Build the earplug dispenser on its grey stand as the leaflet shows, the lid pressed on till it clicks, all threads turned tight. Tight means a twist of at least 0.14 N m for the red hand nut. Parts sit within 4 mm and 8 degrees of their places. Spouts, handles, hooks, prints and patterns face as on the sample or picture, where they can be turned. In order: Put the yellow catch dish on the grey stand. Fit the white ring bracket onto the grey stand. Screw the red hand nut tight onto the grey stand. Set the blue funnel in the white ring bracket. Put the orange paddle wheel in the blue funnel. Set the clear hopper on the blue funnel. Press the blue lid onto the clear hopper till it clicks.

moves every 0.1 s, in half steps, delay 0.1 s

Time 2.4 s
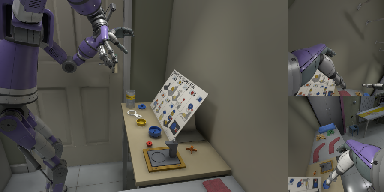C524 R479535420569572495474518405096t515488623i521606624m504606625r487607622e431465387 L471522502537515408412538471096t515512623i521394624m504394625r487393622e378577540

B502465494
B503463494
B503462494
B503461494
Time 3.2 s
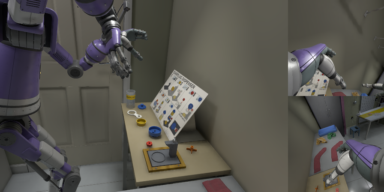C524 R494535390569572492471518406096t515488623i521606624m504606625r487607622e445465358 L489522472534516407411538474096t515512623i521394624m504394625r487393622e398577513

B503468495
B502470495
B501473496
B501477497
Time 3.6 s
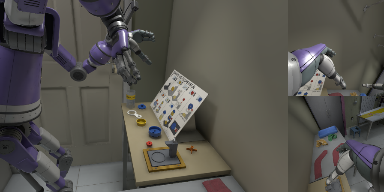C524 R501535376569572491469518407096t515488623i521606624m504606625r487607622e452465345 L498522458532516407411538475096t515512623i521394624m504394625r487393622e407577501

B502481497
B501486497
B501491498
B500495499
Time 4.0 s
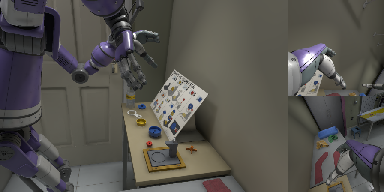C524 R505535368569572491468518407096t515488623i521606624m504606625r487607622e455465337 L502522450531516406411538476096t515512623i521394624m504394625r487393622e412577493

hold
hold
hold
hold
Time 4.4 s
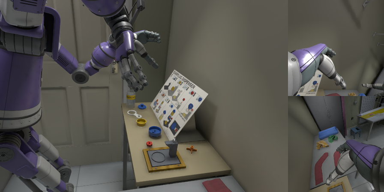C524 R505535366569572491468518407096t515488623i521606624m504606625r487607622e456465336 L502522448531516406411538476096t515512623i521394624m504394625r487393622e412577492

hold
hold
R500510500 L502510500e499506506
R502528502498500502500e504514509 L502530502498500502500e500524516
R502544502e505528513 L503550503e501544524
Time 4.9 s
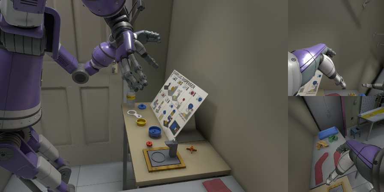C524 R505535367569572491468518407096t515488623i521606624m504606625r487607622e456465336 L503522448531515406411538476096t515512623i521394624m504394625r487393622e412578492

R500548502e502540508 L502552502e504552526
R498544500e498542500 L498542498e508548525
R498532498e489540496 L497528497e514542524
R498516498502500498500e485528495 L496512499502500498500e513526522
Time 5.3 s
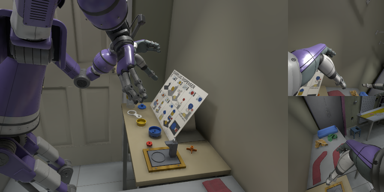C524 R506546367568572490468517407096t515488623i521606624m504606625r487607622e457472338 L503533449531515406410537476096t515512623i521394624m504394625r487393622e412587497

R500500498e487510495 L496496499e508506517
hold
hold
L502504502500500500500
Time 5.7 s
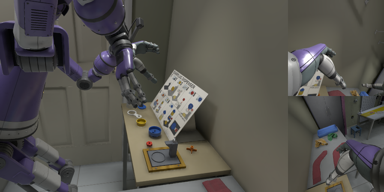C524 R505547366569572491468518407096t515488623i521606624m504606625r487607622e454476337 L502534448531516406411538476096t515512623i521394624m504394625r487393622e415590501

hold
hold
Ri501500500r500494501
Ri502500500m501500500r500467498
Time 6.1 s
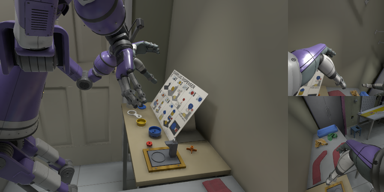C524 R505547366569572491468518407096t515488623i521606624m504606625r487607622e455476337 L502534449531516406411538476096t515512623i521394624m504394625r487393622e414590501

Rm502500500r502439474
Ri502500500m502500500r502446453
Rr505472451
Rr501493474
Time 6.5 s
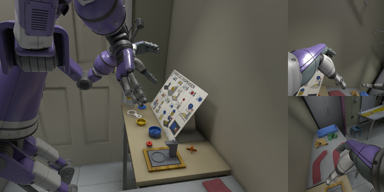C524 R505547366569572491468518407096t515488623i524605624m506606625r490542586e455476337 L502534449531516406411538476096t515512623i521394624m504394625r487393622e414590501

hold
Rr500500495
R505504497502498498500t500505501i500492501m500495500 L499500506500498500500
R516510490506496492500t500510501i500486501m500489500 L499498521504496501500
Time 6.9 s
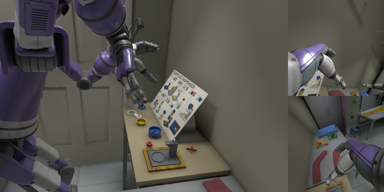C524 R505547366569572491468518407096t515488623i524605624m506606625r490540568e455476337 L502534449532516406411538476096t515512623i521394624m504394625r487393622e414590501

R527516482512492489500t500511501i500486500m500488500 L498494546508490500500
R530520479514490489500t500513500i500490500m500488500 L499488574512484499500
R534524478513488487500t500505500m500495500 L495484595515480501500
R544530476516486480500t500505500m500495500 L492480607516476500500
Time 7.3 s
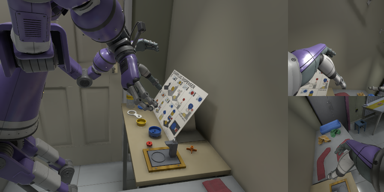C524 R511551363574567501476528407072t515503624i524588625m506591625r490540566e453481330 L502533460540522411413540471096t515512623i521394624m504394625r487393622e412589506

R551536474521484475500t500504500i500498500m500499500 L491478611518476500500
R550538474523482474500t500514500i499494500m500494500r500500498 L488476609518476500500
R540534478521480475500t500501500i499500500m500499500r499500500 L486472608516476498500
R534532480521478475500t500498500i500502500m500498500r500500501 L482470611516474498500
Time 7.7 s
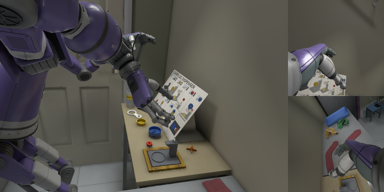C524 R522558359583552519493544410059t515511624i523583626m506587625r490540565e448492319 L501529484554532422419544462096t515512623i521394624m504394625r487393622e407582518

R527530482521478477500r500500501 L479470603516476498500
R520530481522478479500 L480472591516478498500
R514528482522478481500 L482476574512482499500
R511526485523476483500 L486480556510486498500
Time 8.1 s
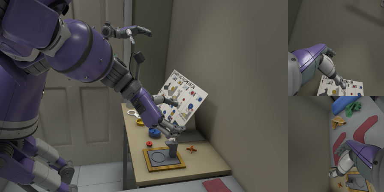C524 R527563356585533540516557419065t515507624i524587626m506587625r490540566e440496314 L497523505566540437426550454096t515512623i521394624m504394625r487393622e400576527

R506524490524474486500 L490486535506492499500
R505524495524472486500 L496492517
R506522499522472487500 L499498504502498500500
R507524503518470488500
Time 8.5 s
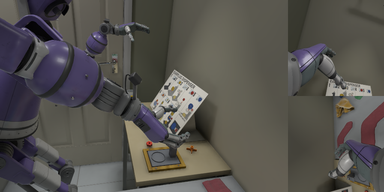C524 R528568355578515560537567435065t515507624i524587626m506587625r490540566e433502310 L495520512570541441429552452096t515512623i521394624m504394625r487393622e398573530

R508524508516468490500
R510522516515466493500
R511520522511466495500
R514520527507464496500
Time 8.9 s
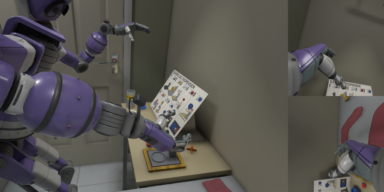C524 R530572358563502578555570454065t515507624i524587626m506587625r490540566e428516305 L495520512570541442430552452096t515512623i521394624m504394625r487393622e398573530

R520518532504464499500
R523516538502462502500
R526512541499462504500
R526510543497464507500
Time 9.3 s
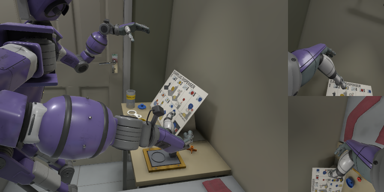C524 R533575366540499592565571473065t515507624i524587626m506587625r490540566e431531304 L495520512570541442430552452096t515512623i521394624m504394625r487393622e398573530

R527510547494464508500
R528508551490464509500
R525506556484468512500
R522504561480470513500
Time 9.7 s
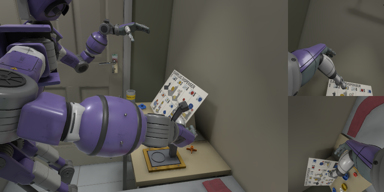C524 R538578378511508599565575486065t515507624i524587626m506587625r490540566e449533309 L495520512570541442430552452096t515512623i521394624m504394625r487393622e398573530

R516504562476472512500
R511502565474476512500
R505500569470482511500
R500500570467486510500
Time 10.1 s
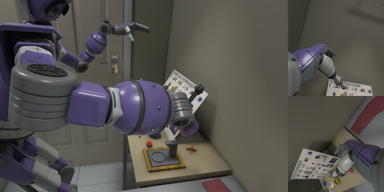C524 R540579390494524597561578485065t515507624i524587626m506587625r490540566e460532314 L495520512570541442430552452096t515512623i521394624m504394625r487393622e398573530

R494500571465490508500
R488504573463494507500
R482506572462498505500
R476510573462500503500
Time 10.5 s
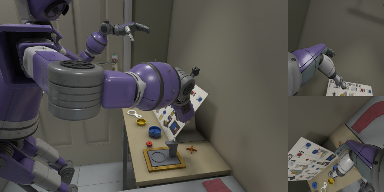C524 R538580405486548587558575469065t515507624i524587626m506587625r490540566e470531321 L495520512570541442430552452096t515512623i521394624m504394625r487393622e398573530

R472514574461504499500
R466518577460506497500
R464524574464508494500e553482570 L500500502
R461530572465510492500e553482580
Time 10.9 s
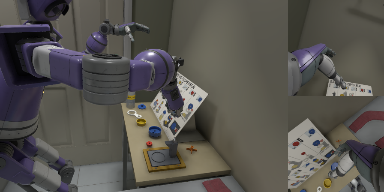C524 R531584420488570570558562447065t515507624i524587626m506587625r490540566e482529333 L495520512570541442430552452096t515512623i521394624m504394625r487393622e398573530

R457536573466510487500e555490596
R453544572466512485500e551498607
R450546569468512485500
R444554568469512482500 L498498500500500500500
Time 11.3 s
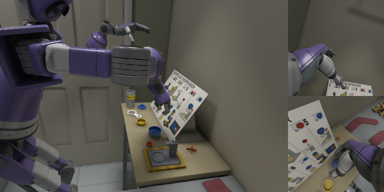C524 R521594436503587549558538428065t515507624i524587626m506587625r490540566e495527359 L495520512570541442430553452096t515512623i521394624m504394625r487393622e398573530

R442564562471512480500
R438568561472512476500
R437570557474512475500
R434574554475512473500
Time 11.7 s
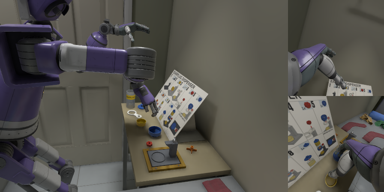C524 R511607446519593531556516418065t515507624i524587626m506587625r490540566e498532380 L495520512570542442429552452096t515512623i521394624m504394625r487393622e397573530

R446570541483508477500
R468558522491504486500
R491538506
R500520498
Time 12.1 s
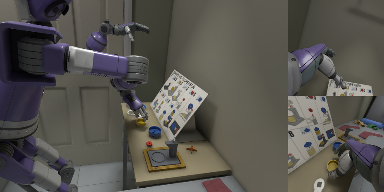C524 R503620453533592519552499415065t515507624i524587626m506587625r490540566e494544403 L495520512570541442429552452096t515512623i521394624m504394625r487393622e397573530

R500510500
L500500500
hold
hold
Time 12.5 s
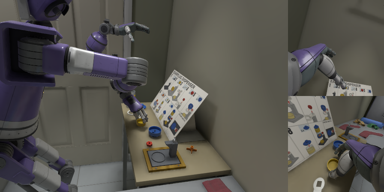C524 R503622453532593520552500415065t515507624i524587626m506587625r490540566e494545404 L495520512570541442429552452096t515512623i521394624m504394625r487393622e397573530

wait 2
R500512498
R500522498
R500528500
R500526500t500503500i500498500m500497500
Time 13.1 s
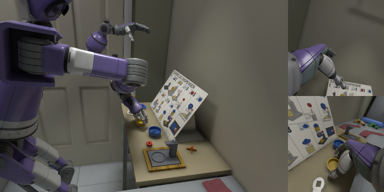C524 R503624453532593520552500415065t515507624i524587626m506587625r490540566e493547404 L495520512570541442429552452096t515512623i521394624m504394625r487393622e398573530

R500518500t500509500i500492500m500492500
R500508500t500502500i500499500m500499500
R500504500t500506500i500498500m500498500r500500498
Rt500501500i500498500m500497500r501500500
